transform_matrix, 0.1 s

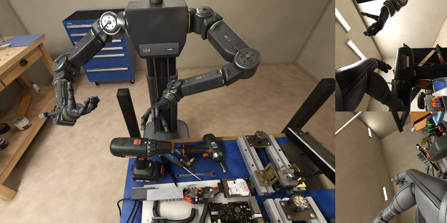R 490 -254 391, -19 37 91, 62 77 -18, 81, tips 13 -11 103, 17 89 104, 3 90 105, -11 90 102, -23 85 87. L 530 -25 237, 89 -2 -45, -24 83 -50, 81, tips 13 10 103, 20 -89 104, 5 -90 106, -8 -34 55, -18 -34 49. Camera 906 22 699, -71 0 -71, 4 100 -4
right matrix: 0.763 0.617 -0.193 0.490 -0.526 0.766 0.369 -0.254 0.376 -0.180 0.909 0.391; gripper: 0.081; thumb: 0.013 -0.011 0.103; index: 0.017 0.089 0.104; middle: 0.003 0.090 0.105; ring: -0.011 0.090 0.102; little: -0.023 0.085 0.087
left matrix: -0.383 -0.243 0.891 0.530 -0.560 0.828 -0.015 -0.025 -0.734 -0.505 -0.453 0.237; gripper: 0.081; thumb: 0.013 0.010 0.103; index: 0.020 -0.089 0.104; middle: 0.005 -0.090 0.106; ring: -0.008 -0.034 0.055; little: -0.018 -0.034 0.049

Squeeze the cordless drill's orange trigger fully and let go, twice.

right matrix: 0.763 0.616 -0.193 0.490 -0.526 0.766 0.369 -0.254 0.376 -0.181 0.909 0.390; thumb: 0.013 -0.010 0.103; index: 0.018 0.089 0.104; little: -0.023 0.088 0.086
left matrix: -0.262 -0.066 0.963 0.526 -0.230 0.973 0.005 -0.043 -0.938 -0.220 -0.270 0.202; thumb: 0.013 0.010 0.104; index: 0.020 -0.090 0.104; middle: 0.005 -0.089 0.106
